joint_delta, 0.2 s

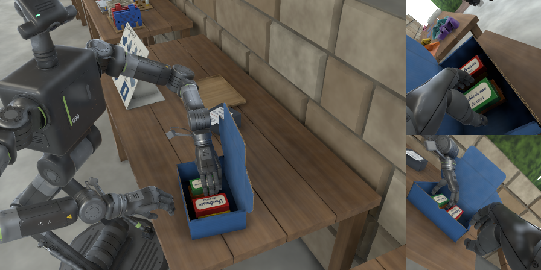R joints 73 79 -91 126 59 -14 16, 420 -200 151, 30 30 -91, 64 64 42, 31, tips 15 24 124, 21 70 125, 4 69 126, -12 70 121, -27 72 110. L joints 59 32 -71 97 62 -56 1, 474 27 55, 0 0 -100, -51 86 0, 82, tips 15 2 125, 21 -95 126, 4 -95 126, -13 -96 122, -27 -95 107. Torso joints 294. Base. Camera 810 -832 973, -28 74 -61, 95 31 -6

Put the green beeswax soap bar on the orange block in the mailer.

R500500500500500500500501t500500500m500500500r500500500l500500500 L502501501502502497500501t500500500i500500500m500498500r501500500l500498499 B500500500
